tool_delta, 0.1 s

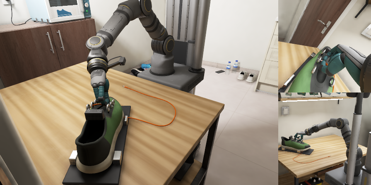R -107 285 439, 19 91 -38, -6 -37 -93, 0, tips 15 32 90, 16 46 91, 5 37 56. Base. Camera 1193, -2 48 87, 100 4 0

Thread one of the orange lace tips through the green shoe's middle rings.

R504500501t500501500i500500500m500500502 B500500500
